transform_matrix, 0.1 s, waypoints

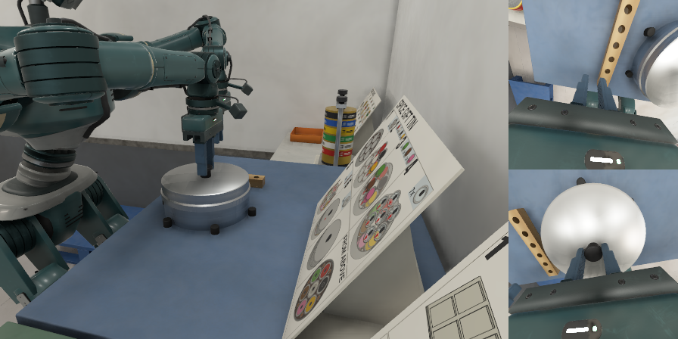R 396 -2 104, -1 0 -100, 1 -100 0, 31. L 348 198 113, 0 0 -100, -1 -100 0, 18. Base. Camera 676 -642 365, -24 90 -36, 97 26 0
right matrix: 1.000 0.010 -0.010 0.396 0.010 -1.000 -0.001 -0.002 -0.010 0.001 -1.000 0.104; gripper: 0.031
left matrix: 1.000 -0.008 0.003 0.348 -0.008 -1.000 -0.002 0.198 0.003 0.002 -1.000 0.113; gripper: 0.018
base: 0.000 0.000 0.000

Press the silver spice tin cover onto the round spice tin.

right matrix: 1.000 0.000 0.000 0.397 0.000 -1.000 0.000 -0.003 0.000 0.000 -1.000 0.099; gripper: 0.000
left matrix: 1.000 -0.013 0.013 0.348 -0.013 -1.000 -0.007 0.198 0.013 0.006 -1.000 0.113
